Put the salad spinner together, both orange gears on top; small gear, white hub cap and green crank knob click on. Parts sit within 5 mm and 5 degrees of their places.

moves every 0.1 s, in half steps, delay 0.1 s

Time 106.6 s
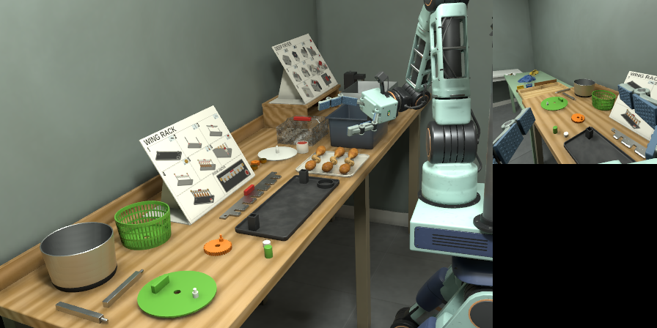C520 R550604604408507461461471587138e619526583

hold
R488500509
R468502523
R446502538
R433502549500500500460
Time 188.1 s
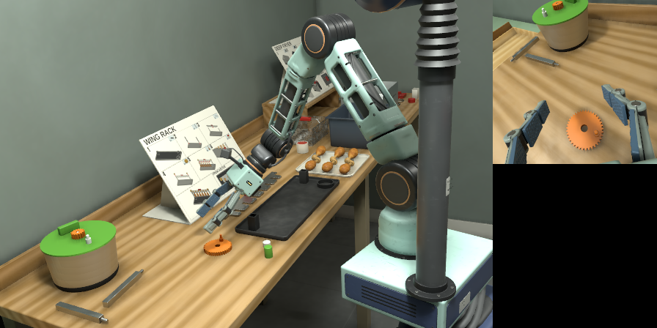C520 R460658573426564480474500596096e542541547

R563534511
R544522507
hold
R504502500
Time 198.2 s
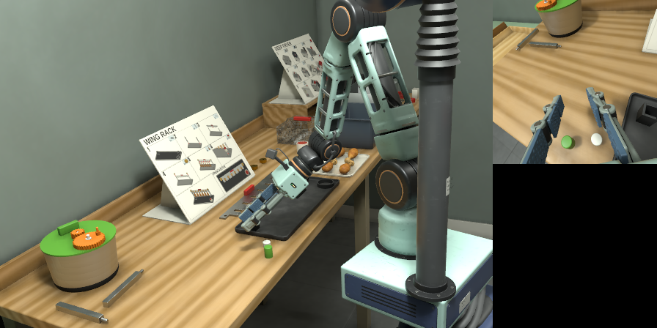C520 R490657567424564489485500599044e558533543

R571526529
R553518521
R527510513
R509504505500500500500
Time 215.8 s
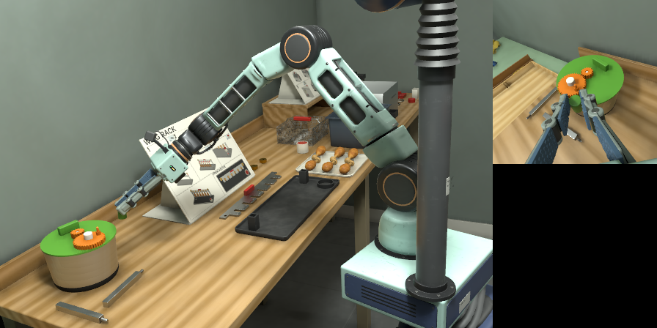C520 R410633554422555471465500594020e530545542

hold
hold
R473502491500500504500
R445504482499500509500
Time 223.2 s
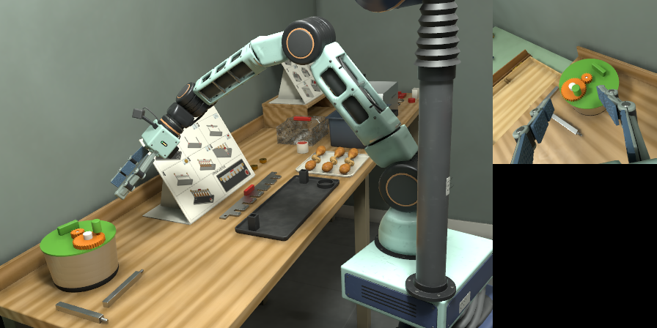C520 R410620554428565474466500594080e530540532

hold
hold
hold
hold
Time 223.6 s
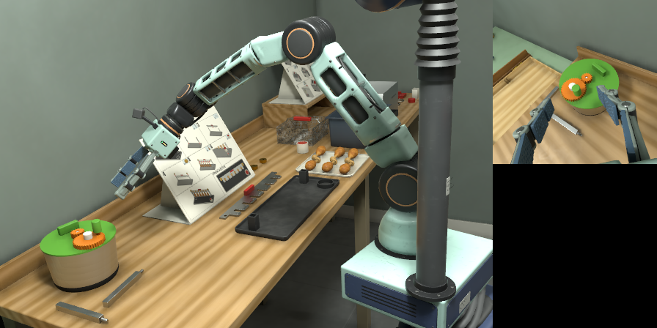C520 R410620554428565474466500594080e530540532

done
